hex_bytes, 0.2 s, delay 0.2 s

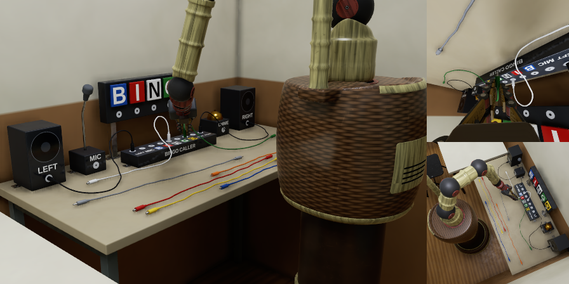R -105 403 1630, -2 65 76, -99 8 -9, 10. Base. Camera 1308, 0 27 96, 100 0 0

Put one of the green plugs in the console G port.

7CB7CC95D6695577F9FFA800800800
